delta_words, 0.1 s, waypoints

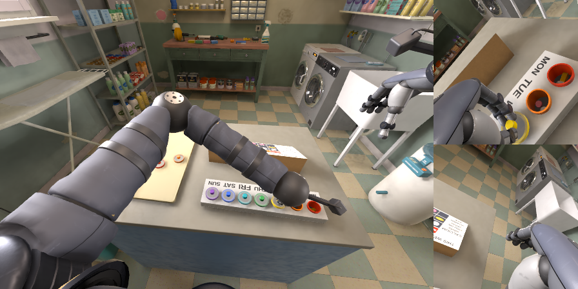R 385 215 328, 0 100 0, 34 0 94, 96, tips 15 -12 123, 21 106 124, 4 106 125, -13 107 122, -28 104 102. L 216 492 275, 0 100 0, -44 0 -90, 8, tips 15 -32 124, 23 -54 126, 6 -55 125, -10 -43 56, -22 -42 51. Base. Head 20 42. Camera 554, 0 67 74, 100 0 0

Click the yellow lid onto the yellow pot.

R right 0 L left 3 tipaway 0 close 8t501488497i498508497m499505498r500500500l501500500 B499500499 E497500
